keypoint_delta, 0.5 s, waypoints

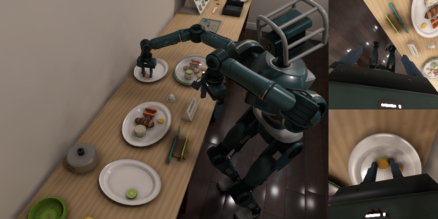R -104 1022 1380, 0 100 1, -97 0 22, 36. L 180 722 783, 0 100 0, -33 0 94, 110. Base. Camera 1039, 0 69 72, 100 0 0

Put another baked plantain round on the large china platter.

R500475491497499501505499498
